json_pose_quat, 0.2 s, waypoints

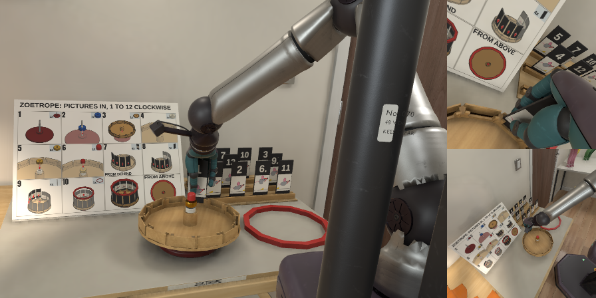R 522 314 104, 1 -2 -100, 100 5 1, 0, tips 15 39 124, 21 55 126, 4 53 125, -12 50 122, -27 51 109. Base. Camera -407 314 460, 96 -7 -26, -5 -100 8
{"arm": {"position": [0.522, 0.314, 0.104], "rotation": [0.011, 0.689, 0.725, -0.001], "gripper": 0.000, "thumb": [0.015, 0.039, 0.124], "index": [0.021, 0.055, 0.126], "middle": [0.004, 0.053, 0.125], "ring": [-0.012, 0.050, 0.122], "little": [-0.027, 0.051, 0.109]}, "base": [0.000, 0.000, 0.000]}

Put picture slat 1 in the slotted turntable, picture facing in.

{"arm": {"position": [0.521, 0.333, 0.104], "rotation": [0.011, 0.620, 0.785, 0.004], "thumb": [0.014, 0.045, 0.122], "index": [0.020, 0.050, 0.124], "middle": [0.004, 0.052, 0.124], "ring": [-0.012, 0.049, 0.122]}}
